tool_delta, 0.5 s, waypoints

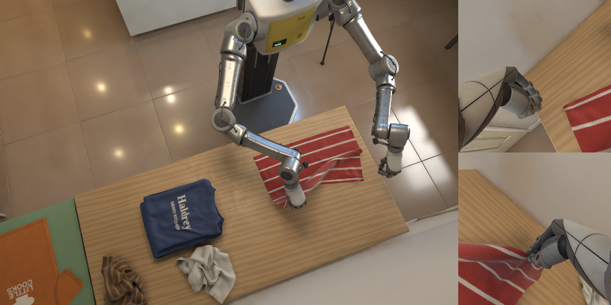R 301 1501 298, -2 100 5, 43 5 -90, 0, tips 17 43 135, 25 54 136, 7 54 137, -11 52 131. L 719 1512 441, -1 100 4, -18 -4 98, 0, tips 18 -44 133, 25 -57 136, 6 -56 135, -11 -58 131. Base. Camera 2459, 0 94 33, 100 0 0

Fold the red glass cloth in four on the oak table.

R500500500t503525490i496487494m499490495r500501500 L543522590508500512535t497519501i500481500m500480501r500482500 B500500500
